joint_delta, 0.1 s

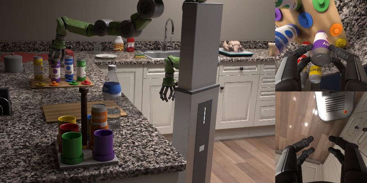R joints 1 -28 -4 120 147 105 63, 247 -200 809, 0 0 -100, 12 99 0, 40, tips 18 -28 147, 18 28 146, -18 28 146, -18 -28 146. L joints 14 45 31 21 28 -101 -47, 717 375 1056, 22 11 -97, -44 90 0, 39, tips 19 28 145, 18 -28 146, -18 -28 146, -18 29 146. Torso joints 835. Base. Camera -1170 1596 1471, 66 -70 -26, -72 -69 3

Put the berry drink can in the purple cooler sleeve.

R500500500500500500500501t500500500i500500500m500500500r500500500 L500498502501500499500485t499482494i500526491m500527491r500472491 B500500500
